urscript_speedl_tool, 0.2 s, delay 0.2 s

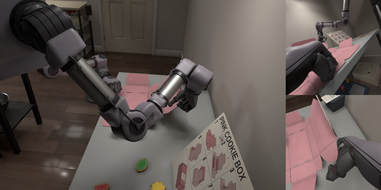R 142 586 779, -68 74 0, 58 53 62, 30, tips 16 16 109, 24 78 110, 5 43 74, -11 40 66, -27 38 59. L -148 695 998, 25 75 -61, -56 62 54, 0, tips 21 -44 80, 20 -46 124, 5 -43 74, -11 -40 66, -27 -38 60. Base. Camera 1506, 1 56 83, 100 -2 0

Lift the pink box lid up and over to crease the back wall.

speedl(in_tool([0.086, -0.071, 0.022, -0.07, -0.21, -0.56]), a=5) # right
rq_move(177) # right
set_thumb([0.000, 0.000, 0.000]) # right
set_index([0.000, 0.000, 0.000]) # right
set_middle([0.000, 0.000, 0.000]) # right
set_ring([0.000, 0.000, 0.000]) # right
set_little([0.000, 0.000, 0.000]) # right
speedl(in_tool([0.000, 0.000, 0.000, 0.00, 0.00, 0.00]), a=5) # left
rq_move(255) # left
set_thumb([0.000, 0.000, 0.000]) # left
set_index([0.000, 0.000, 0.000]) # left
set_middle([0.000, 0.000, 0.000]) # left
set_ring([0.000, 0.000, 0.000]) # left
set_little([0.000, 0.000, 0.000]) # left
set_base([0.000, 0.000, 0.00])
